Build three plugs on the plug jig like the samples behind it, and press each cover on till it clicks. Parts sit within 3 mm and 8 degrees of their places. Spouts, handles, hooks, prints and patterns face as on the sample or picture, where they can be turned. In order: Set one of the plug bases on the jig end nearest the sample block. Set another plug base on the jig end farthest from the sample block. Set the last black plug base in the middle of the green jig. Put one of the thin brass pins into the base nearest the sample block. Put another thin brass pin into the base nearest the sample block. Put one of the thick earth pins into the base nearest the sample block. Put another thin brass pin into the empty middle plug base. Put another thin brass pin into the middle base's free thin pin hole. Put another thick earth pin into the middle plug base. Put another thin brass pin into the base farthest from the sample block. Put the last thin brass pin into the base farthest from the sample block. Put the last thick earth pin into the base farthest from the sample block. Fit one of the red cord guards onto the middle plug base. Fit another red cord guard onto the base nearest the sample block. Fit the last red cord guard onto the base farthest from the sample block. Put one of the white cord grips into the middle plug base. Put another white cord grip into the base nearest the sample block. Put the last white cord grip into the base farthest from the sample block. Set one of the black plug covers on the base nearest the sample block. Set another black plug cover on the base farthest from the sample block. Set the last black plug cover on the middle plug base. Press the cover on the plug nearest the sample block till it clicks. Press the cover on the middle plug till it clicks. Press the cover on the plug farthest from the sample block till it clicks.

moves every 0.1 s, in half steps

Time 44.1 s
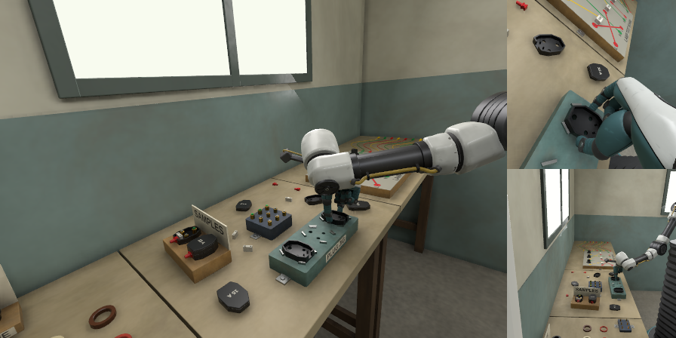C518 R549580395500600500570500572029t515516624i515575625m507545563r490543556l478542551e604520344

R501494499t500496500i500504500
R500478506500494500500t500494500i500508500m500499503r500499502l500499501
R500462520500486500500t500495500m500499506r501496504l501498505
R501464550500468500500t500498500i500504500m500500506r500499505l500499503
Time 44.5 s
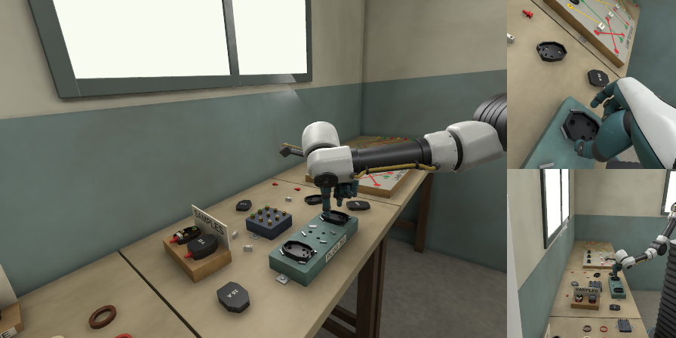C518 R548576398500600500565500576038t515510624i515583625m507544567r490540559l478540554e605520345

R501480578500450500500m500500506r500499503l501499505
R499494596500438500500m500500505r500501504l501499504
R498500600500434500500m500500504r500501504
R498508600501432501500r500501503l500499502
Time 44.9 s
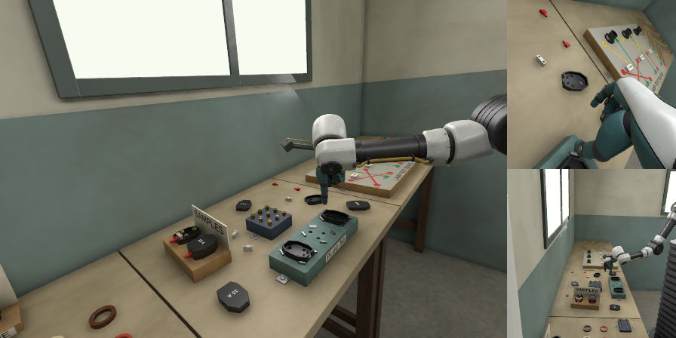C518 R548576418501600499527501596038t515510624i515583625m507544573r490541564l479539558e611523354

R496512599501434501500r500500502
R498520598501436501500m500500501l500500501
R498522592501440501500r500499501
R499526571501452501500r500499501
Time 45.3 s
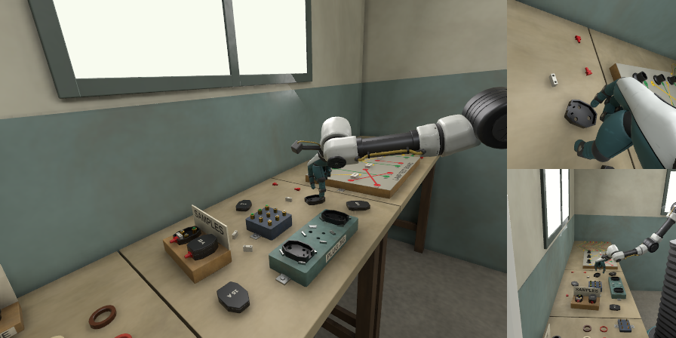C518 R547580437501600500484500599038t515510624i515583625m507544574r490541565l478539559e617521367

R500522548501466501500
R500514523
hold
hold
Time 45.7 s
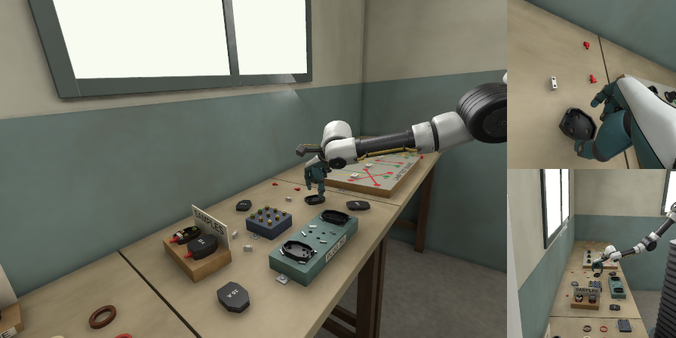C518 R547583442501600500474500596038t515510624i515583625m507544574r490540566l478539559e617519371

hold
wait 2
R501498496500498500500
hold
hold
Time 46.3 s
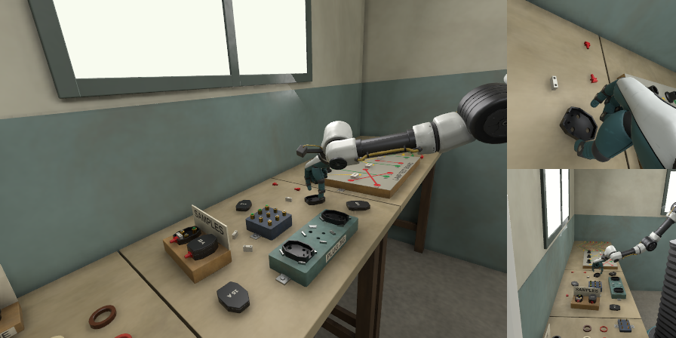C518 R547584442500600500473500596038t515510624i515583625m507544574r490540566l478539559e618520371

R501496499
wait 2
R501504499499502501500
R503514500
R501520499
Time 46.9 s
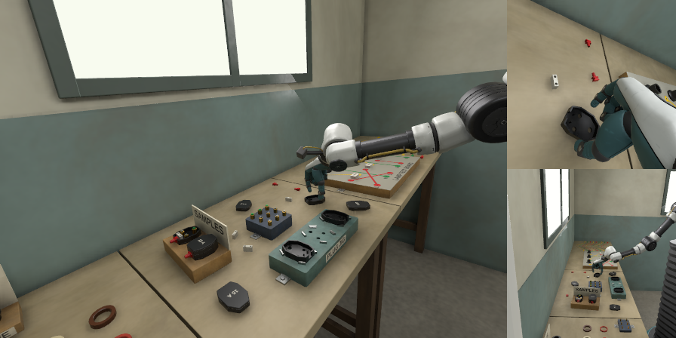C518 R547586442500600499474501597038t515510624i515583625m507544574r490540566l478539559e617519371

R501520499
R500514497
R501508499
R501502499
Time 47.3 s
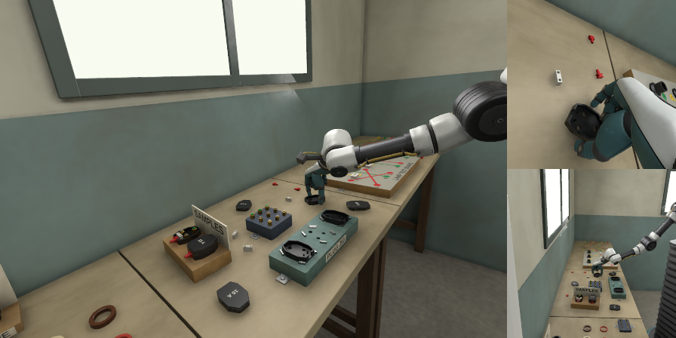C518 R547589442500600499474501597038t515510624i515583625m507544574r490540566l478539559e615518371

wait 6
R501494499
hold
hold
hold
Rt500505500i500495500
hold
Rt500505500i500495500
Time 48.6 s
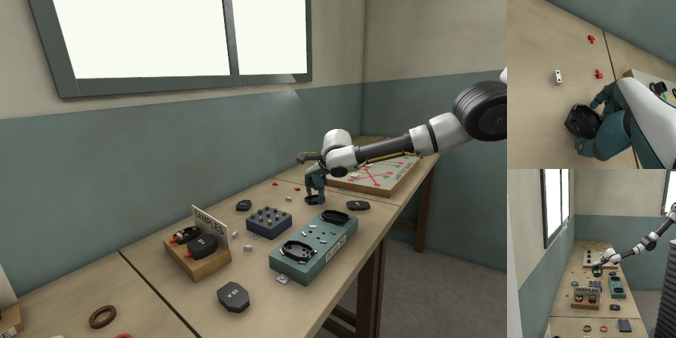C518 R547589442500600499474500597033t515514624i515580625m507544574r490540566l478539559e615518371

Rt500504500i500495500
Ri500495500
Rt500499500i501500500
Rt500506499i501494499m500500499r500500499
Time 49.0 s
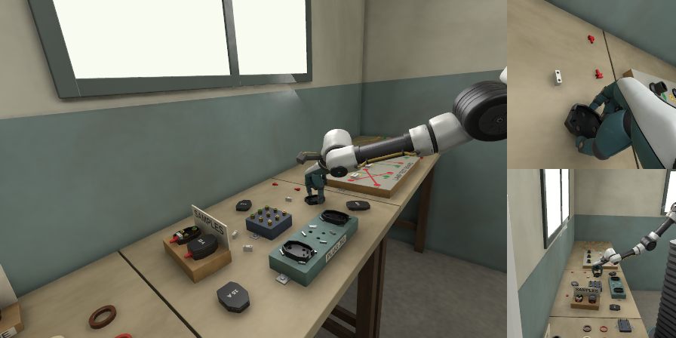C518 R547589442500600499474500597030t515515624i515577625m507544574r490540566l478539559e615518371

Rt501515498i502486498m500500497r500500497l501500497
Rt502520496i502480496
Rm500500497r500500497
R503488494500498500500t502521496i502480496m500500497r500500497l501501498
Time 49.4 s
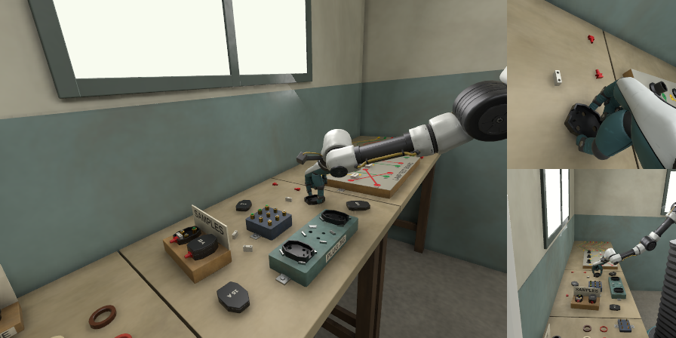C518 R547589442500600499474501597027t515518624i515575625m507544571r490540562l479539557e615518371

R504472487500494500500m500500497l501501498
R510460473500484500500m500500497r500500497l500500498
R515456452501470501500m500500497l500500498
R522458434500458500500m500500497r500501497l500500498
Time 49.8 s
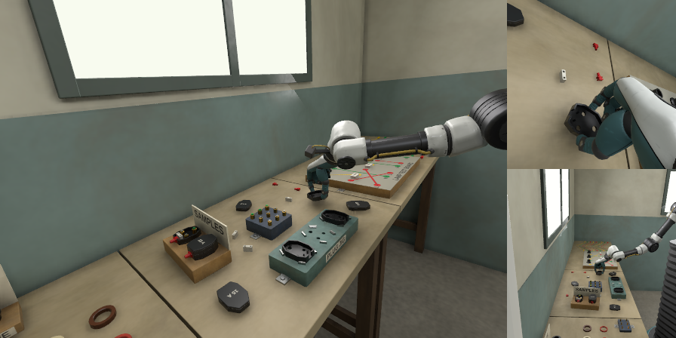C518 R549582436500600500460500592027t515518624i515575625m507544567r490540559l479540554e624523370

R523456421500448500500
R525456414500442500500m500500497r500501498l500501498
R525458411500440500500
R526462410500440500500
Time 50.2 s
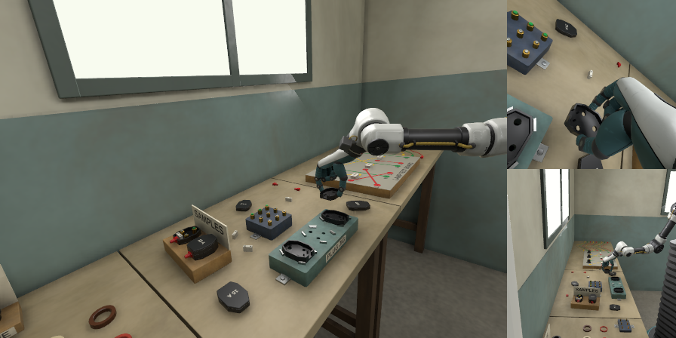C518 R554574419500600501428500569027t515518624i515575625m507544563r490541557l478541552e642528367

R525464408500438500500m500501499r499501499l500501499
R525466408499438499500
R523468410497440500500
R522474414497442500500
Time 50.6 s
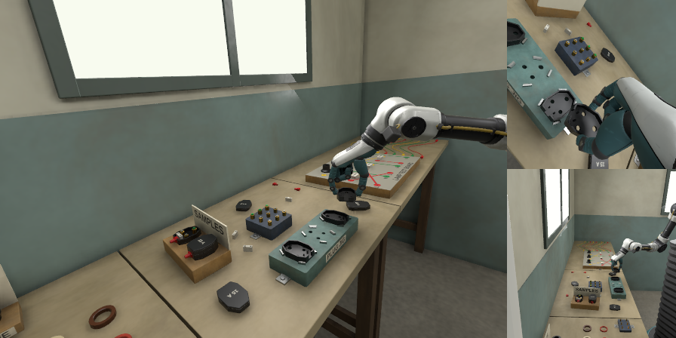C518 R559568401500600500406500534027t515518624i515575625m507545563r490542556l478542551e656529366

R520486427499450499500
R515496446500464500500
R506500469499480501500
hold
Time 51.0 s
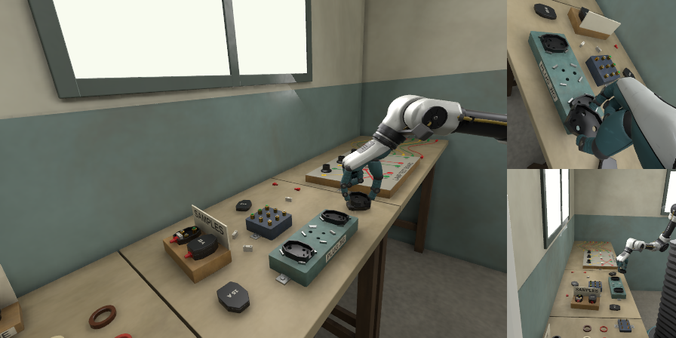C518 R562567391500600500401500512027t515518624i515575625m507545563r490542556l478542551e661529365

hold
hold
hold
R499498499
R496500499
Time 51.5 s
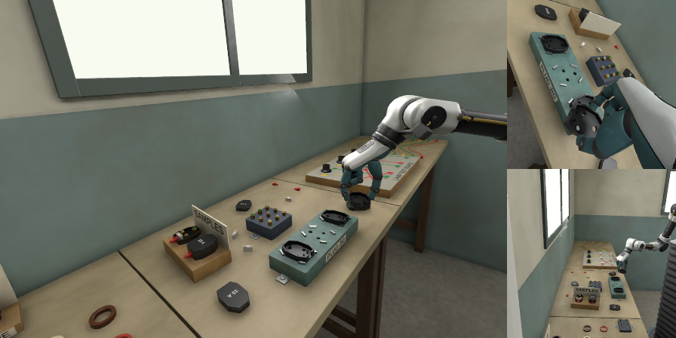C518 R562567391500600500401500512027t515518624i515575625m507545563r490542556l478542551e661529366

hold
hold
hold
B500499501
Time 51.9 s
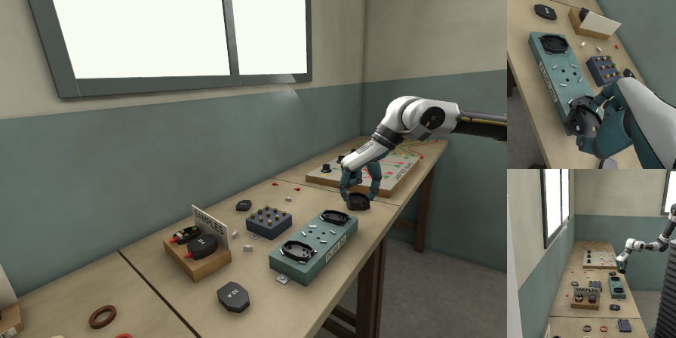C518 R562568391500600500401500512027t515518624i515575625m507545563r490542556l478542551e661529365

B500495507
B501487518
B502477531
B502468543
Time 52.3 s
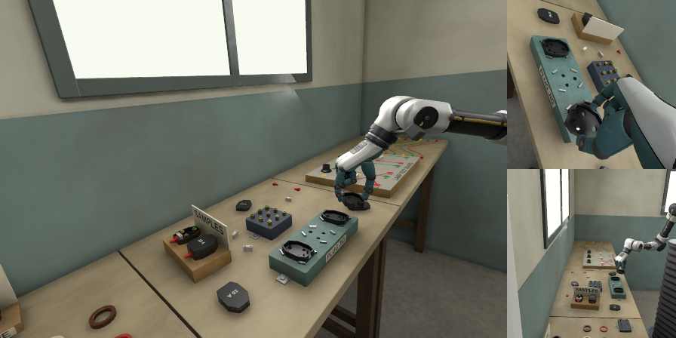C518 R557567392500600500400500506027t515518624i515575625m507545563r490542556l478542551e659529371

B503460553
B504455561
B505451567
B505448571
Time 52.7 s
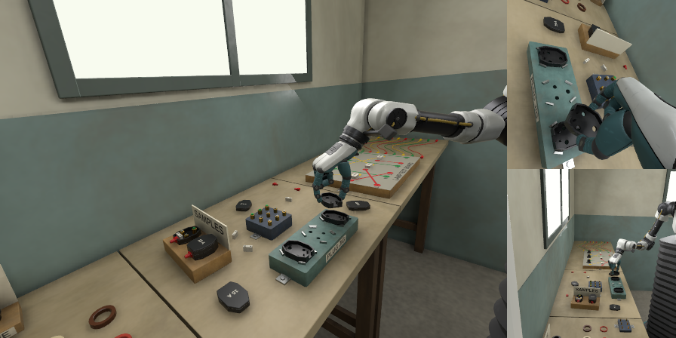C518 R543568395500600500401500488027t515518624i515575625m507545563r490542556l478542551e648529390

B505448571
B505450568
B505454563
B504458557
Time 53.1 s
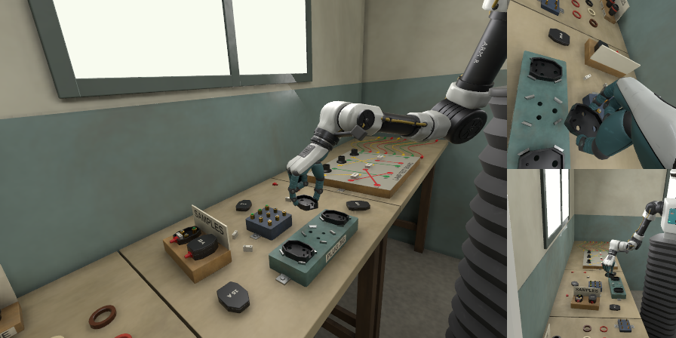C518 R528568394500600500405500470027t515518624i515575625m507545563r490542556l478542551e631529409

B503465549
B502473537
B501482525
B500491512
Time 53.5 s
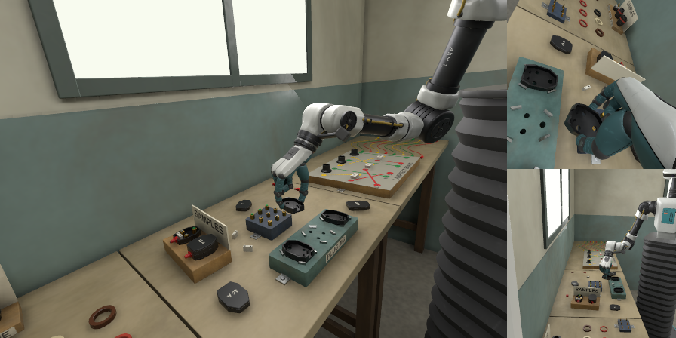C518 R519568393500600500408500461027t515518624i515575625m507545563r490542556l478542551e619529419

hold
hold
hold
Rt503520496r500501500
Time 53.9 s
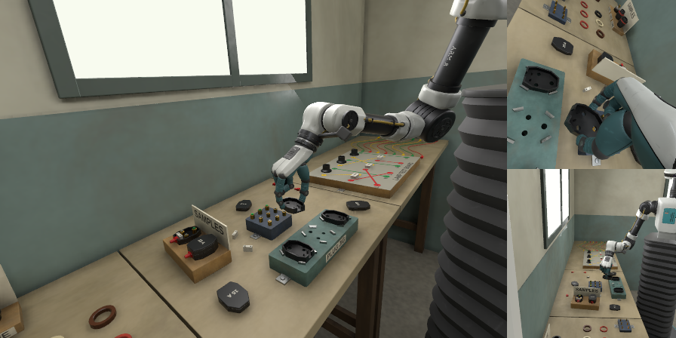C518 R520567392500600500408500461027t515518624i515575625m507545563r490542556l478542551e619529419

hold
hold
hold
hold
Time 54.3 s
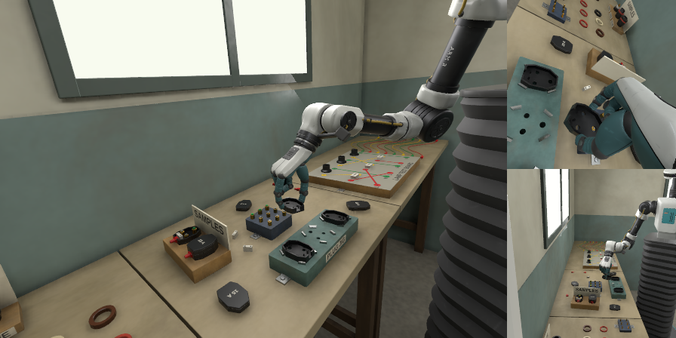C518 R520568393500600500408500461027t517518624i515575625m507545563r490543556l478542551e619529420

R510494487500492500500
R521494476500482500500
R536506462500470500500
R546520452501460499500
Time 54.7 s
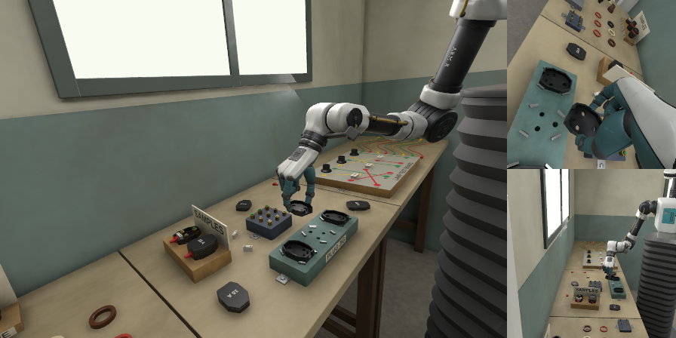C518 R525569388500600500415500448027t517518624i515575625m507545563r490543556l478542551e621529419

R548532449501458499500
R544536451500462500500
R530536465500472500500
R517530480500484500500
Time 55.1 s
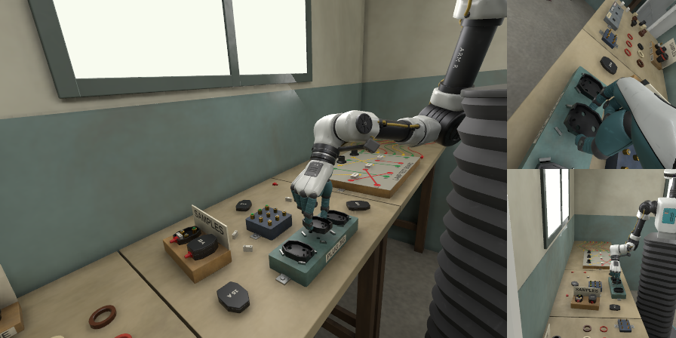C518 R532576379500600501430500429027t517518624i515575625m507545563r490543556l478542551e625531413

R506516492
R503506497
Rt500520496
hold
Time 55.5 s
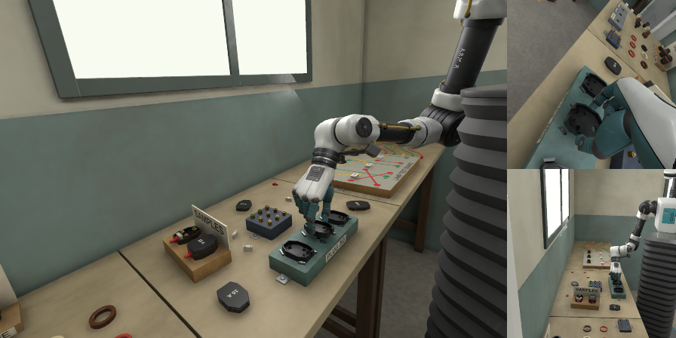C518 R533578379500600500431500428027t516518624i515575625m507545563r490543556l478542551e626531412

hold
R499500499500498500500
R497504500500496500500
R497506500500496500500
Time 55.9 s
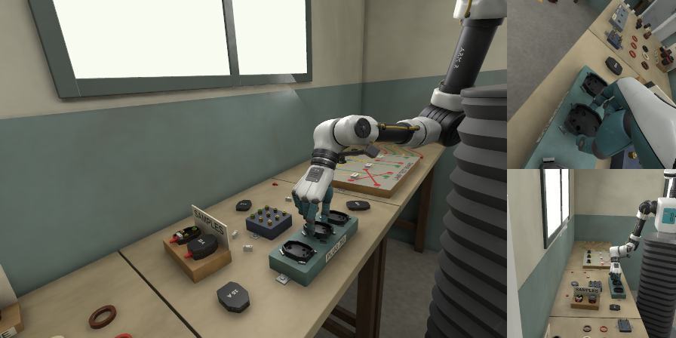C518 R533579379500600500432500427027t516518624i515575625m507545563r490543556l478542551e626531413

R499508499
R500508497
R500506497
hold
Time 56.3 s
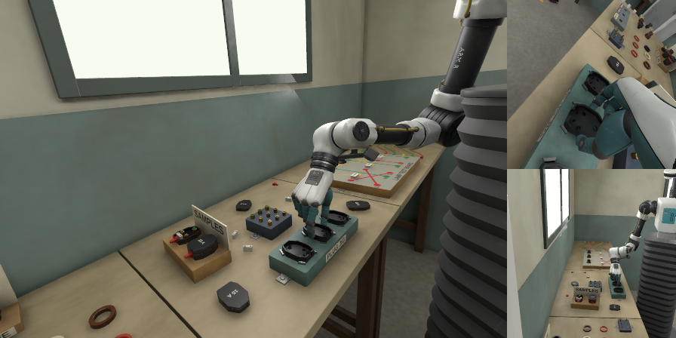C518 R533580379500600500432500427027t516518624i516575625m507545563r490543556l478542551e625531412

hold
R501500499t501516498i501485497
Rt500505499i500495499
Rt500499500i500501500
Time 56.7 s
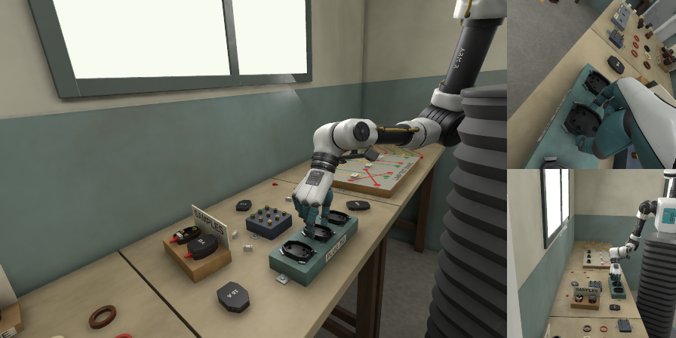C518 R533580379500600500432500427029t516517624i515576625m507545563r490543556l478542551e626531412

R499494499t500497500i500503500
R500476497t500495500i500505500
R500462497t500493500i500508500m500499505r500499502l500498504
R501470499t500496500i500505500m500499506r500498506l500499503
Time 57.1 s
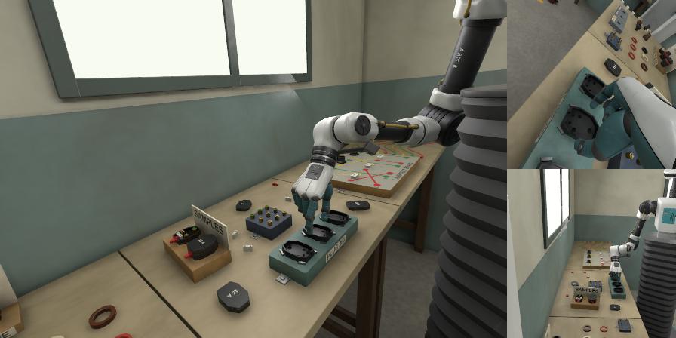C518 R533576379500600500432500427038t515510624i515583625m507544565r490542558l478540553e625531413

Rm500500506r500499504l501498506
Rm500500506l501499504
Rm500500505r500500502l500500503
R500496497l500500502
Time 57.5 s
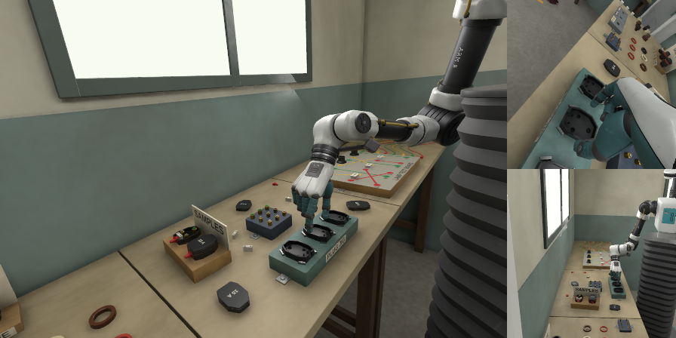C518 R533576379500600500432500427039t516510624i515583625m507544573r490541562l478539558e625531414

R493492501500496500500t499512500i500488500m500500502r500499505l501500502
R480484508500490500500
R459482521500480500500t500511500i500488500
R439486532500468500500t500509500
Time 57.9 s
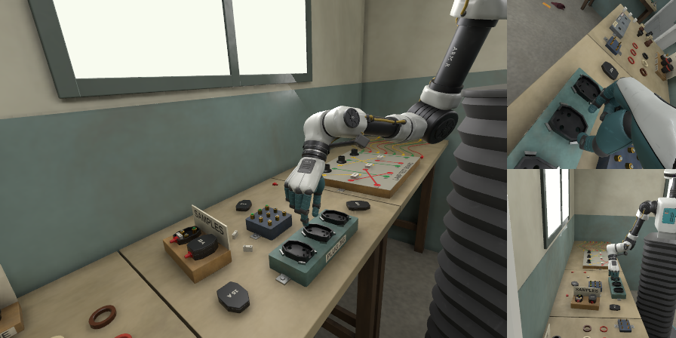C518 R528573382500600500440500420020t515522624i515570626m507544574r490540566l479539559e620530418

R422492543501460499500t500508500i500495500
R415500547500456500500t500503500i500495500
R416508546500458500500i500498500
R422518543500460500500t501510497i501489497m500500499r500500499l500500499
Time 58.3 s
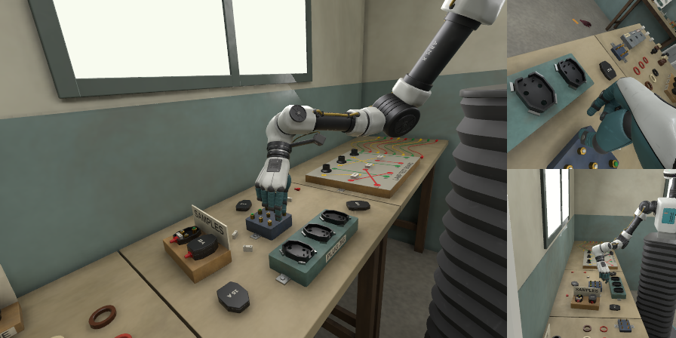C518 R511574392500600500465500406012t515527624i515565626m507544574r490540566l479539559e598523422

R442526529500470500500t500502500i500498500m499500500r500500499l500500501
R472532514500484500500t501508498i501491498m500500499r500500499l500500499
R496530501500494500500t500496501i500503501m500500501r500500501l500500501
R504514499t499497501i499504501
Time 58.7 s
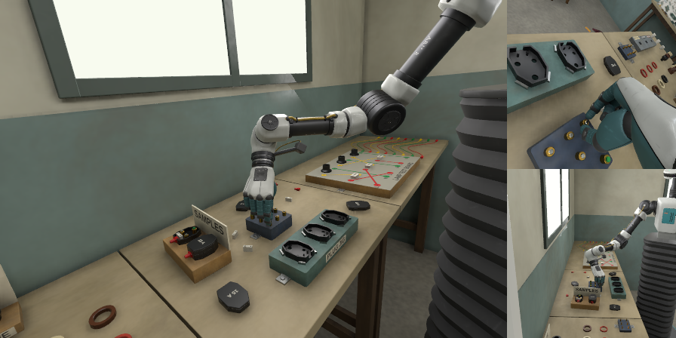C518 R505581395501600500476500403005t516532623i516560625m506544574r490540566l479539559e585520416

Rt499496501
hold
Ri500501500
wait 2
R503496500
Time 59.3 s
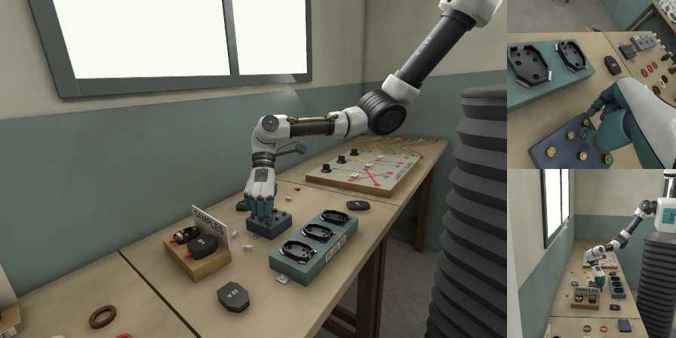C518 R505581395501600500476500403009t515529624i515564625m506544575r490540567l479539560e585520416

hold
hold
hold
Rt500504500i500495500
hold
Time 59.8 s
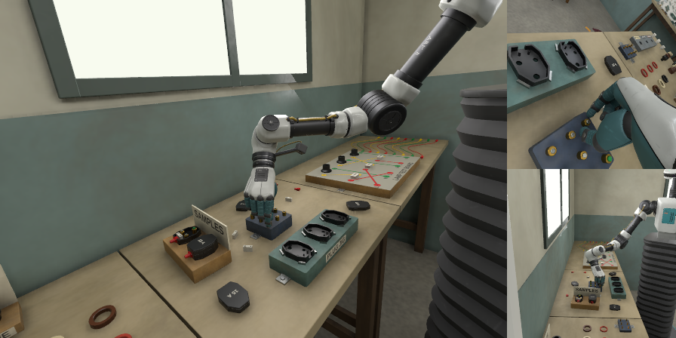C518 R505581395501600500476500403006t515531624i515562626m506544575r490540567l479539560e586520416

Rt500504500i500494500
Rt500504500i501494500
Ri501494500
Rt501500500i500498499
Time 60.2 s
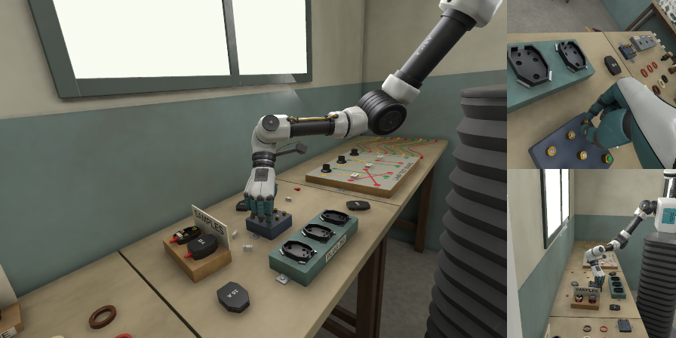C518 R505581395501600500476500403001t515534625i516557626m506544575r490540567l479539560e586520416

Rt501505498i501494497m500500499r500500499l500500499
Rt501511497i502490496m500500497r500500497l501500497
Rt501513496i502488496
Rm500500497r500500497l501500497
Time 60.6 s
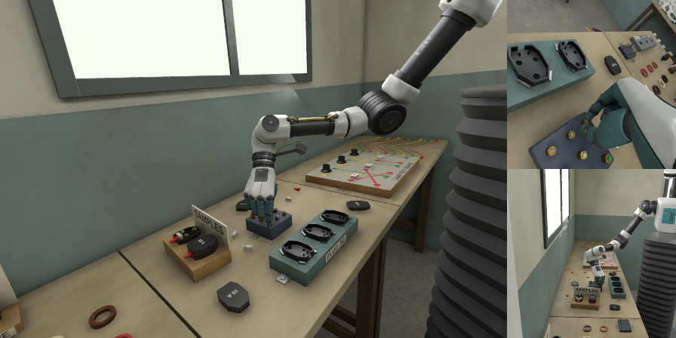C518 R505581395501600500476500403000t515535624i516556625m506544572r490540564l479539557e586520416

R501486499t501512496i502487495m500500497r500500497
R501468499m500500497r500500497l500500498
R506452486m500500497r500500497l500500498
R514444463
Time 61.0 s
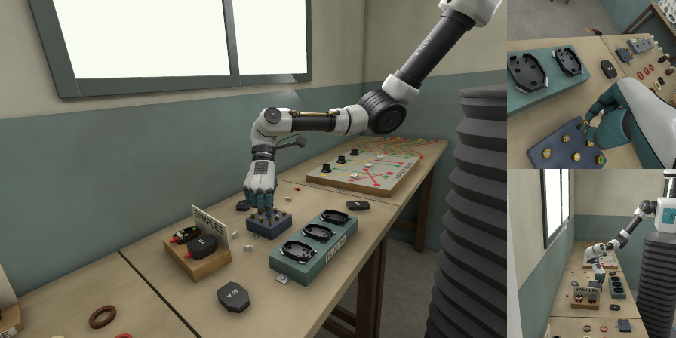C518 R505575394501600500476500403000t515535624i516555625m506544568r490540560l479539555e587520418

R523448435i502488496m500500497r500501497l500501498
R529460415
R530474405m500500497r500501498l500501498
R532484404500500500500
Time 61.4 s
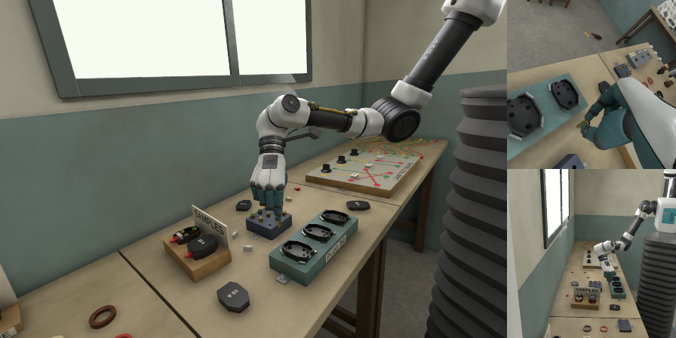C518 R511568377500600500476500403000t515535624i516556626m507544565r490541558l478541552e591525411

R530492405m500501497r500501499l500501498
R529502413
R525514428
R517526455r499501499
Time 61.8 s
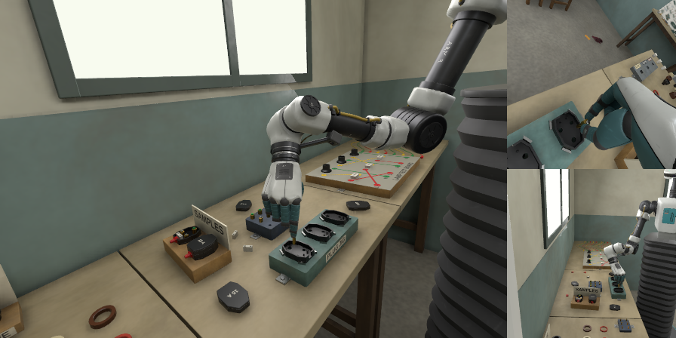C518 R516569361500600500476500403000t515535624i516556626m507545563r490542557l478541551e596529396

R507524479
R503512494
hold
hold
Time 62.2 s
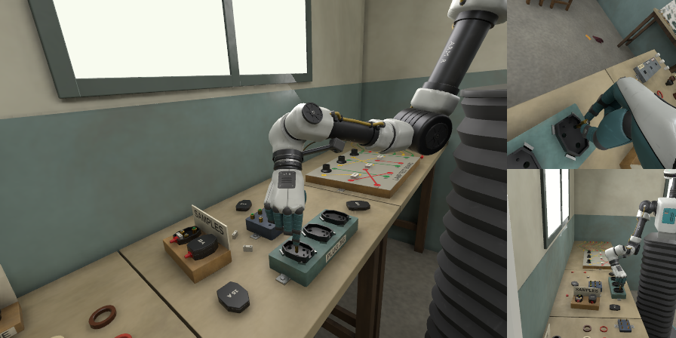C518 R517572360501600500476500403000t515535624i516556626m507545563r490542556l478542551e597530393

hold
R503500497
R503504497
R503508497
R501508499
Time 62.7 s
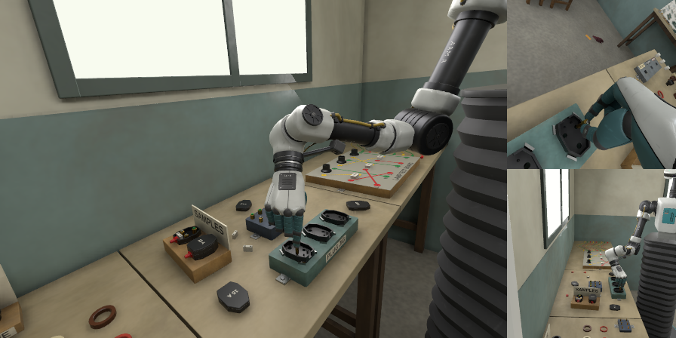C518 R517573359500600500476500403000t515535624i516556626m507545563r490542556l478542551e597530393

R501510499
R501514499
R501512499
R500508500
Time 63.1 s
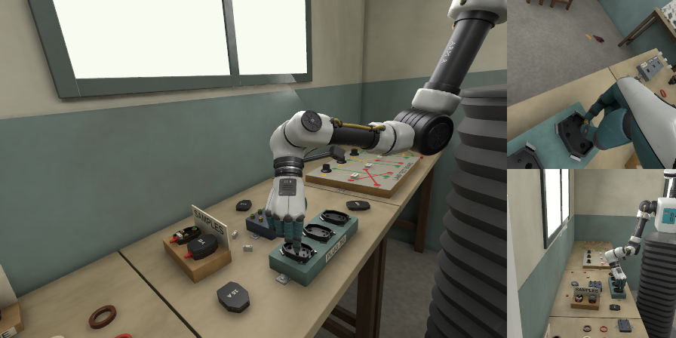C518 R517576359501600500476500403000t515535624i516556626m507545563r490542556l478542551e598530393

hold
hold
hold
R503498500t501506498i501494498
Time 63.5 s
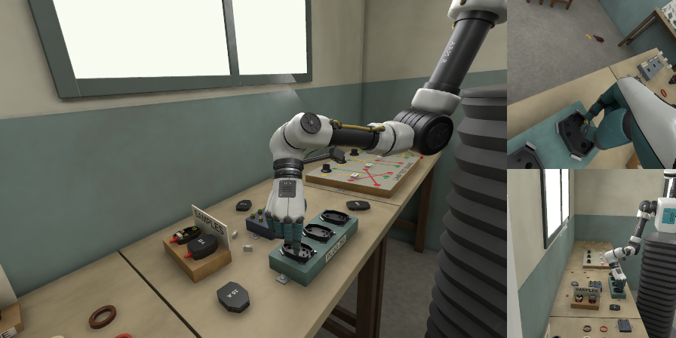C518 R516577360500600500476500403001t515535624i516556626m507545563r490542556l478542551e597530393

Rt501500500i500499500
Rt500498500i500502500
R501494499t500496500i500504500
R497482506t500494500i499508499m500500502r500499502l500499501
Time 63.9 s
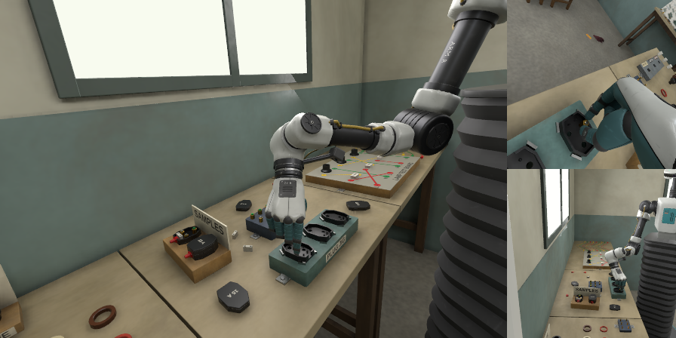C518 R517577360500600500476500403006t515531624i516559626m507545563r490542556l478541551e598530393

R491470520m500497504r501497503l501498505
R480470548t500499500m500499505r500499506l500499504
R470480575m500499507r500499504l500499503
R462492593m500500506l501499504
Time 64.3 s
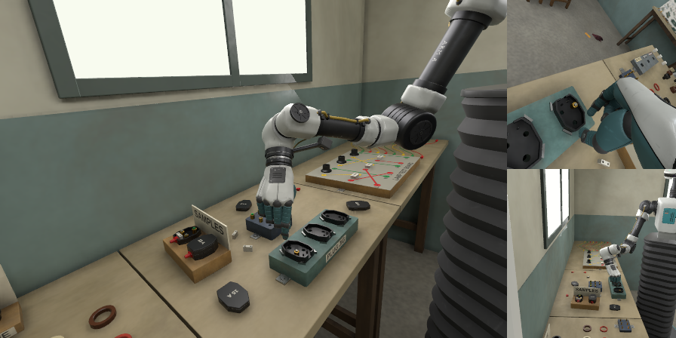C518 R512572371501600500476500403010t515529624i515565625m507543570r490540562l478539555e594528401

R461496597i500499500m500500505r500500502l501499504
R461502597r500500502
R461506597m499500502r500500502
R463512590r500500502l500500501
